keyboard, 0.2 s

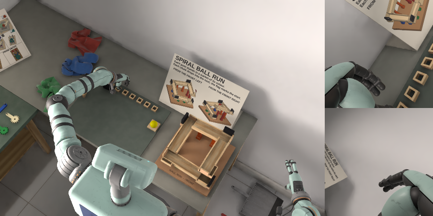R 486 1367 476, 2 82 58, 2 -58 82, 81, tips 13 -10 103, 18 89 104, 3 90 105. L -194 1646 1054, 1 100 0, -75 1 -66, 28, tips 12 -19 105, 18 -60 106, 3 -59 105. Base. Camera 2501, 1 87 49, 100 -1 0

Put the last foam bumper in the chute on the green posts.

L> a33 f11 w21 q8
